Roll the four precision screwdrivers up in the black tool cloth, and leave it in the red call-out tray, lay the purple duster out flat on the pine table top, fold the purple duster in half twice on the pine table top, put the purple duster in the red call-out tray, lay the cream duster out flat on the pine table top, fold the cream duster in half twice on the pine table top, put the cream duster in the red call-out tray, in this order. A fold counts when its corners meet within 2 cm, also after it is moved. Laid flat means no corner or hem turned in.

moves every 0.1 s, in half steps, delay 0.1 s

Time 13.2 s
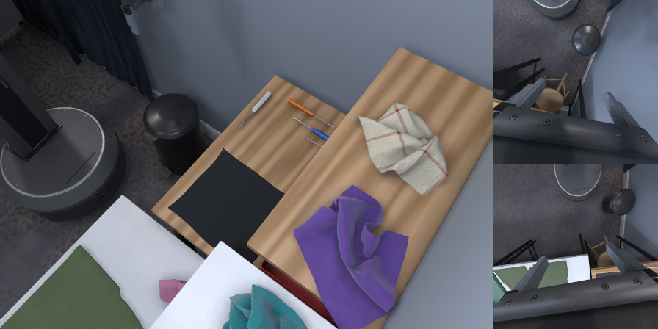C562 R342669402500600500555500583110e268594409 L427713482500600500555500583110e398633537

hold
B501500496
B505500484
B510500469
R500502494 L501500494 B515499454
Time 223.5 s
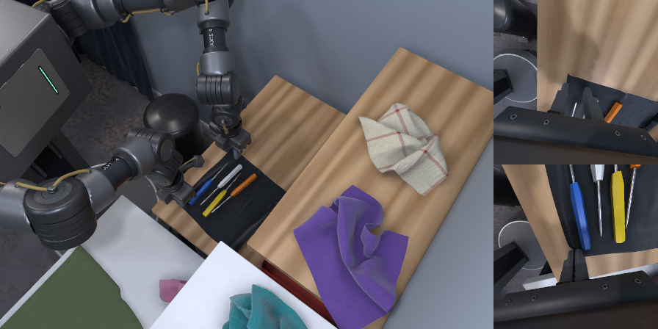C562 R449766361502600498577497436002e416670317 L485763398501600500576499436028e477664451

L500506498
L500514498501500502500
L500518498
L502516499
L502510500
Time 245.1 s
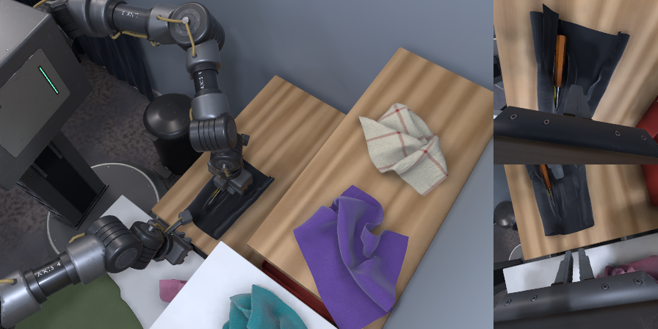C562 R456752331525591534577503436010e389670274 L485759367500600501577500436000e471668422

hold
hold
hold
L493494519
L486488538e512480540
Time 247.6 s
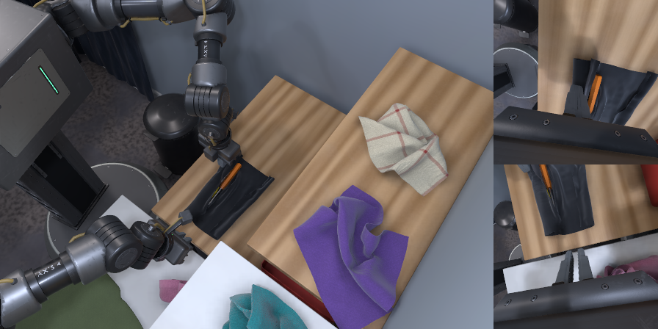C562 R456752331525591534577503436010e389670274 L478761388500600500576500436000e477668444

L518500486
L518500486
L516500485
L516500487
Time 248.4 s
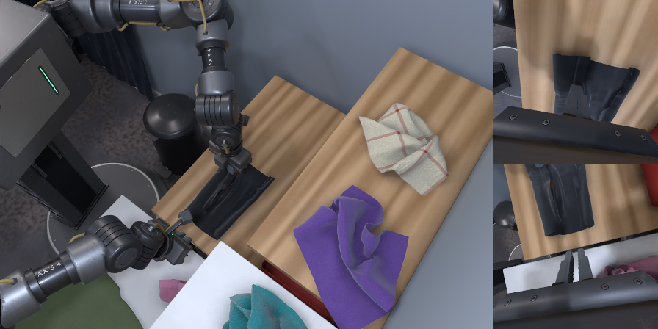C562 R456752331525591534577503436010e389671274 L485761382500600500576500435000e475667437

L516502487
L515506489
L513506489
L509502488
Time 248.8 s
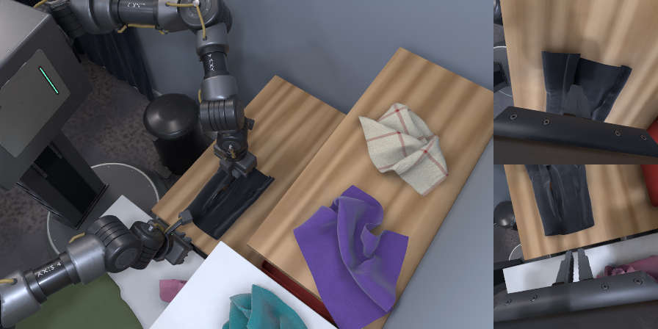C562 R456752331525591534577503436010e389671274 L489762380500600500576500436000e475669434

L506496485
L502492482
L499488481
L498486483
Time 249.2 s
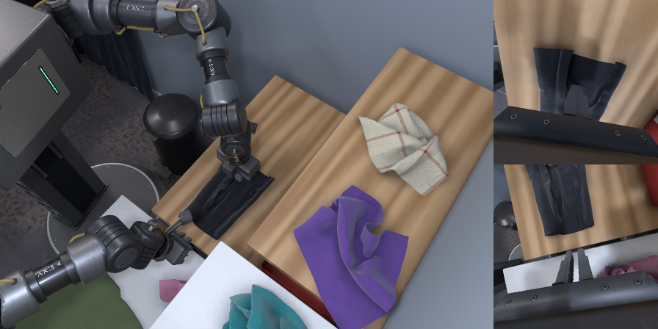C562 R456752331525591534577503436010e389671274 L490762377500600500576500436000e474669431

L499490489
L499496496
hold
hold
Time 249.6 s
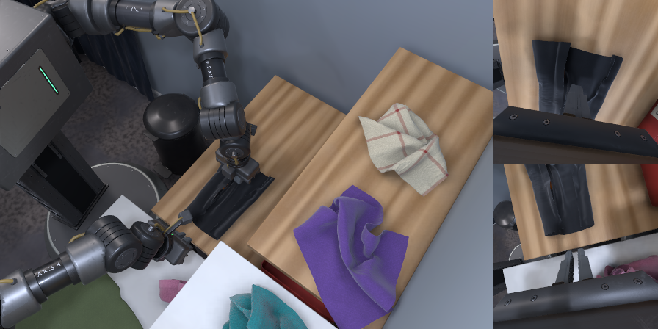C562 R456752331525591534577503436010e389671274 L490760375500600500576500436000e473668429

L494506482
L490512467
L488514458
L489514462
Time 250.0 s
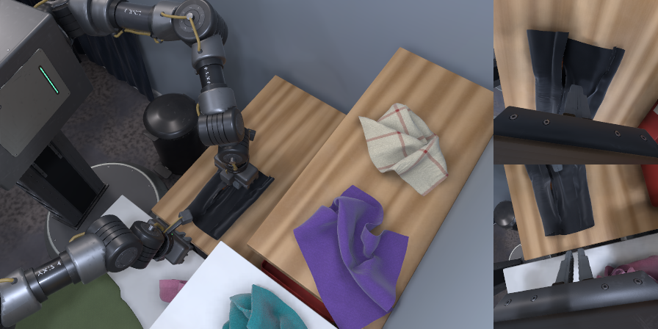C562 R456752331525591534577503436010e389671274 L488762369500600500576500436000e472670424

L493514471
L496514483
L501512490
L502512490
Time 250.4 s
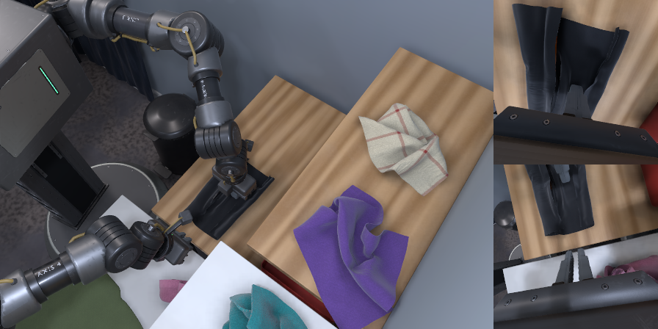C562 R456752331525591534577503436010e389671274 L487764365500600500576500436000e470672419

L507508489
L511504488
L515502489
L515500489
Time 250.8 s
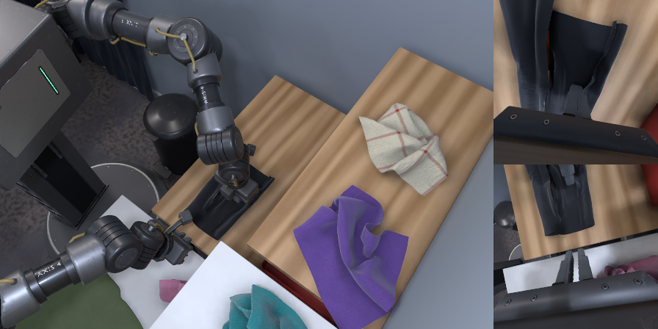C562 R456752331525591534577503436010e389671274 L489766363500600500576500436000e469674417

L516500487
L516498487
L516500487
L516500487
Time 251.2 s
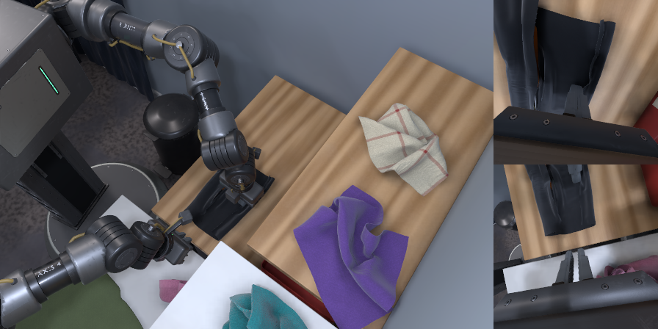C562 R456752331525591534577503436010e389671274 L492766360500600500576500435000e466675412

L516500487
L514500487
L516500487
L516500485
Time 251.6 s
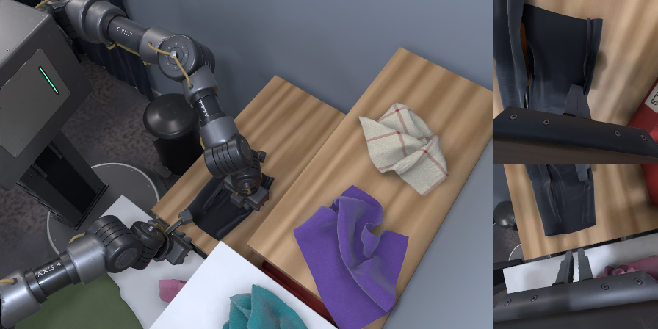C562 R456752331525591534577503436010e389671274 L496766357500600500576500435000e463677407

L516500487
L516500487
L517500488
L516500485
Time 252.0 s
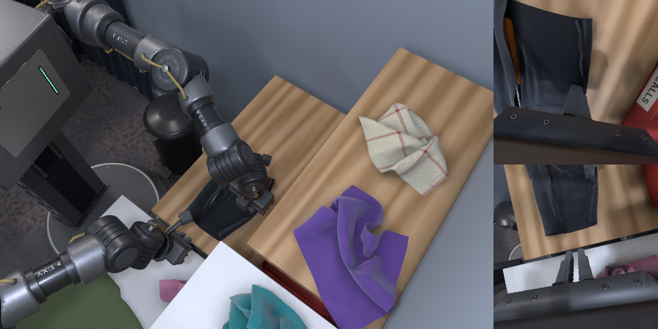C562 R456752331525591534577503436010e389671274 L499766355500600500576500436000e459680401

L516502487
L516500487
L515496489
L515490489499500498507
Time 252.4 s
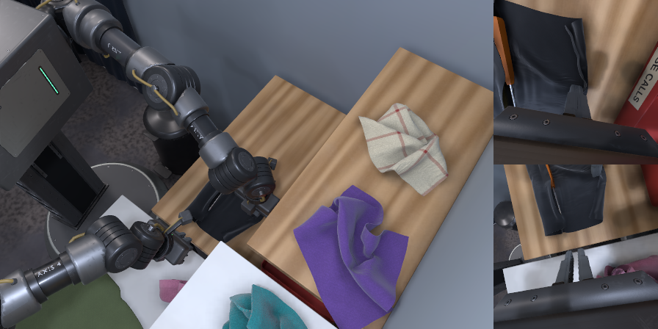C562 R456752331525591534577503436010e389671274 L502766353500600500576500435000e455684396

L514482495
L512472503497500495510e515468516
L508466508495500495500
L508462510495500495500
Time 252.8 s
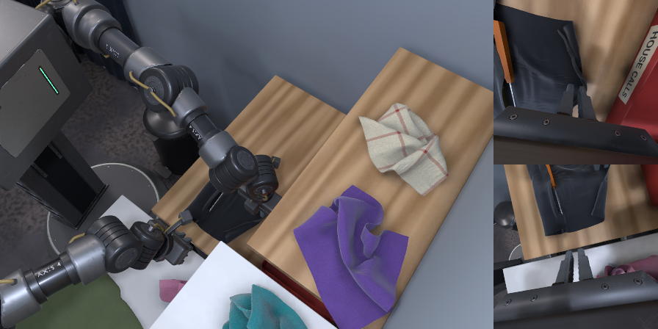C562 R456752331525591534577503436010e389670274 L504762352502600499576498436010e454683395

L502474507497500497500
hold
hold
R500500500
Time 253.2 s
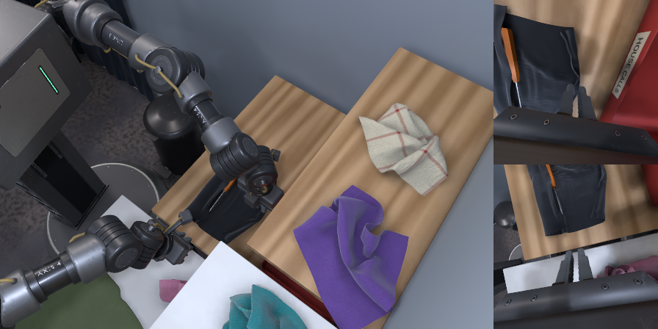C562 R456752331525591534577503436010e389670274 L505757353504600497576495436010e458676400

hold
hold
R521504505492504506500 L506502516500492500500
R543506511484508513503 L513504532501484502503
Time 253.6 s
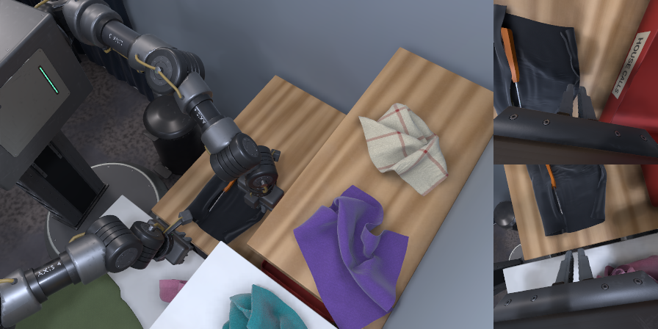C562 R457752331524591532576503435010e391670276 L505758354504600497577495437010e459676401

R554508516482510516500 L520504544501478502500
R555508518482510516504 L519506546501478504500
R552508515482510516500 L516504543501478502500
R550506513482510516500 L512504540503480503503
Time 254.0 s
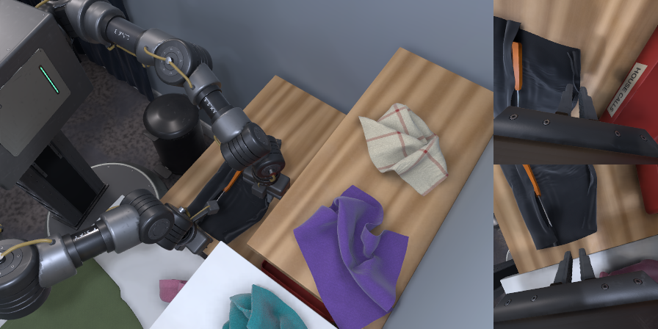C562 R467754334516596521572503431014e402668289 L509759362502600498585497448013e462676406

R548508512482510516500 L514504543503480503500
R547510512482508516500 L514504541501480504500
R541514508484510513500 L510502527501486502500
R534516503487512509503
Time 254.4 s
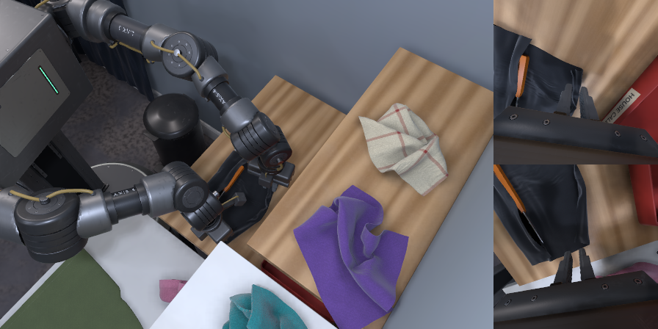C562 R478756336505600507566502425014e416669317 L512759370500600500592500461016e466677412

R526518496490512508500
R522518493490512506500
R517510498493508502500
R508504502496504501503
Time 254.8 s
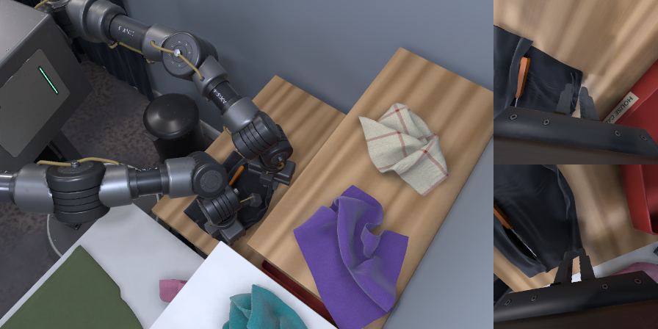C562 R482759336501600501560500420014e419675331 L511759370500600500592500461016e466677411

R500500500498500500503
hold
hold
hold
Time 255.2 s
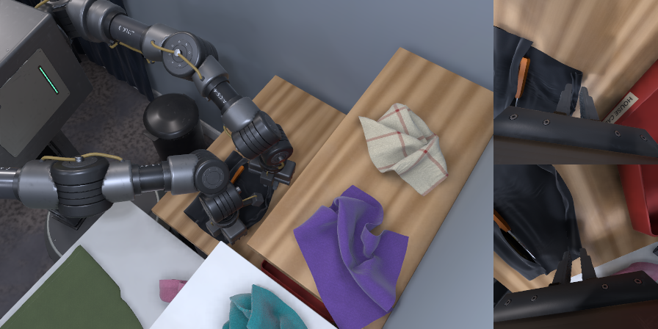C562 R482759336501600500560499420017e420676334 L511759370500600500592500461016e466677411

hold
hold
R492504506500502500494 L492506506500498500495
R483508516502504500500 L485510511
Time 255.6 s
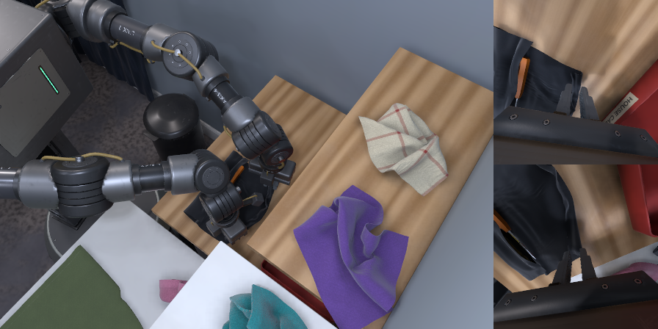C562 R482760336501600500560499420011e420676333 L511760370500600500592500462016e467677412

R480510522502506500497 L482510514500496500494
R480510524 L482508514500496500497
R481510520500504500497 L482510514498494501500
R483512516500504502500 L485512511498496501497
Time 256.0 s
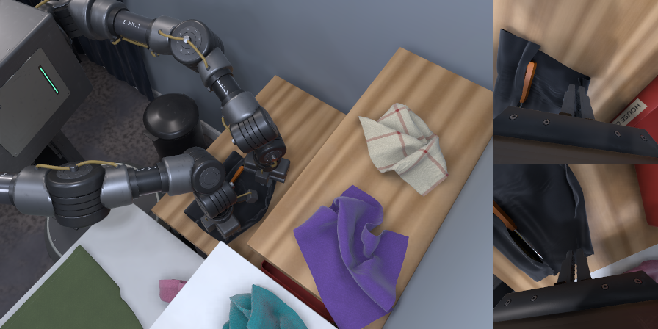C562 R478762341500600500557500418000e419675328 L507762373500600500593500464006e471676420

R489514512 L490512508500498500500
R494514507500502500500 L495512503
R498514500 L500512500
R503512495 L503512497
